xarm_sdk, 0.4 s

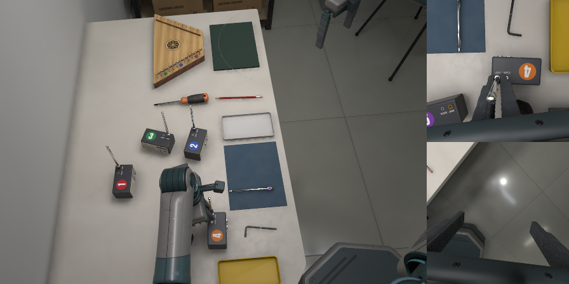R 720 -334 212, 0 0 -100, 0 -100 0, 128. L 551 353 71, -12 -21 -97, -88 48 0, 10. Camera 228 550 1126, 41 -30 -86, -64 -77 -4
right.set_servo_cartesian([720.2, -333.9, 212.0, 179.9, 0.1, 0.0])
right.set_gripper_position(850)
left.set_servo_cartesian([551.5, 352.6, 70.8, 179.8, -13.7, -118.7])
left.set_gripper_position(64)

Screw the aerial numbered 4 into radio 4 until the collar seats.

right.set_servo_cartesian([720.8, -333.8, 212.3, 179.9, 0.1, 0.0])
left.set_servo_cartesian([554.8, 346.1, 65.8, 179.9, -13.7, -178.0])
left.set_gripper_position(3)
